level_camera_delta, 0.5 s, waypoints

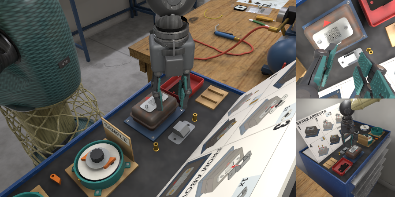R 33 339 378, 1 100 0, 100 -1 6, 42. Camera 438, -4 67 74, 100 5 0

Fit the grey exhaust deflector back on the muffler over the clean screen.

R522529481499416500500
